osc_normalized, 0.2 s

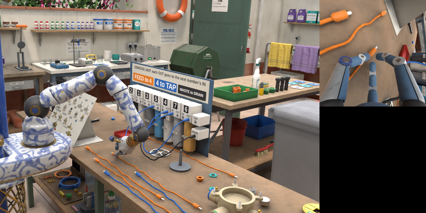R 424 -123 37, 1 79 -61, 87 30 39, 18, tips 0 -17 146, 14 9 146, -15 8 146. Base. Camera -475 -1553 741, 61 75 -26, 78 -62 4

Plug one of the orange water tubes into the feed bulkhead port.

[-0.001, 0.045, -0.065, 0.002, 0.000, 0.009, 0.75, 0.000, 0.000, 0.000, 0.000, 0.000, 0.000, 0.000, 0.000, 0.000, 0.000, 0.000, 0.000]
